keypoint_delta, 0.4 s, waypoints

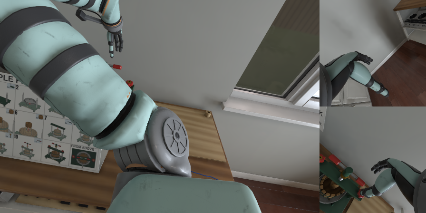R -149 202 571, -2 100 4, 10 -3 99, 59, tips 13 4 104, 18 75 105, 4 75 105. L -350 273 -453, 0 100 0, 100 0 -9, 81, tips 13 10 103, 18 -89 104, 3 -89 105. Base. Head -85 38. Camera 1345, 10 62 78, 99 -17 0

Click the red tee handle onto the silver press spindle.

R579485472502500495503500504t500499500i500500500m500500500 L500500500500500500500499500 E500500
